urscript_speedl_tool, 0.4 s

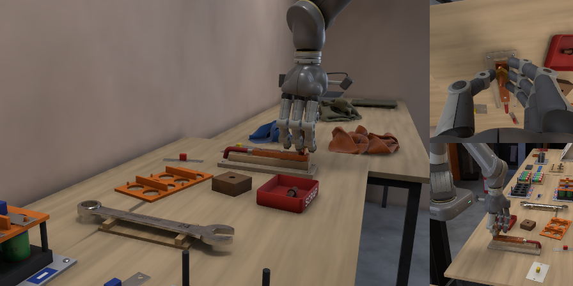R 211 205 908, 0 100 0, -53 0 -85, 22, tips 0 -23 176, 30 21 178, 0 22 178, -30 21 178. Camera 286, 0 23 97, 100 -1 0

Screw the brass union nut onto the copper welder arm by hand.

speedl(in_tool([0.002, -0.001, 0.002, 0.00, 0.00, 0.46]), a=5)
rq_move(247)
set_thumb([0.000, 0.014, -0.004])
set_index([0.000, -0.009, -0.002])
set_middle([0.000, -0.009, -0.002])
set_ring([0.000, -0.008, -0.002])
